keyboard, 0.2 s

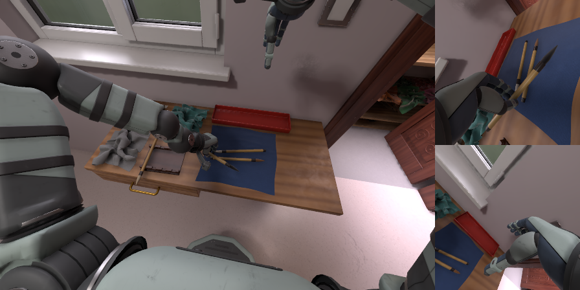R 115 190 388, 0 100 0, 17 0 98, 81, tips 13 -10 103, 18 89 104, 3 90 105, -11 90 102. L -27 530 331, 0 100 1, -62 0 -79, 7, tips 13 -29 104, 18 -49 105, 3 -49 105, -11 -48 102. Base. Head 10 55. Camera 1409, 0 82 57, 100 0 0

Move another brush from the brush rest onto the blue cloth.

L> d20 f2 s3 q7 x7
